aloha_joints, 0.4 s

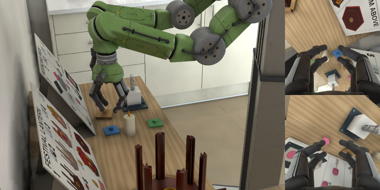R joints -23 5 37 60 134 129 11, 502 -17 108, -1 0 -100, -83 56 0, 35, tips 19 -26 147, 18 25 147, -18 25 146, -18 -25 147. L joints 15 -31 63 78 124 143 -76, 403 285 151, 0 0 -100, 100 -8 0, 27, tips 18 21 146, 18 -22 146, -18 -21 146, -18 21 146. Torso joints 813. Base. Camera 108 1306 721, 16 -88 -45, -99 -17 -3
[0.266, -0.534, 1.092, 1.369, 2.169, 2.489, -1.319, 0.21, 0.018, 0.021, 0.146, 0.018, -0.022, 0.146, -0.018, -0.021, 0.146, -0.018, 0.021, 0.146, -0.403, 0.083, 0.652, 1.049, 2.337, 2.245, 0.197, 0.28, 0.019, -0.026, 0.147, 0.018, 0.025, 0.147, -0.018, 0.025, 0.146, -0.018, -0.025, 0.147, 0.813, 0.000, 0.000, 0.000]

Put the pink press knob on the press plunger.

[0.267, -0.536, 1.092, 1.370, 2.169, 2.489, -1.320, 0.21, 0.018, 0.021, 0.146, 0.018, -0.022, 0.146, -0.018, -0.021, 0.146, -0.018, 0.021, 0.146, -0.368, 0.221, 0.490, 0.911, 2.492, 1.975, -0.011, 0.28, 0.019, -0.025, 0.147, 0.018, 0.026, 0.147, -0.018, 0.025, 0.146, -0.018, -0.025, 0.147, 0.813, 0.000, 0.000, 0.000]
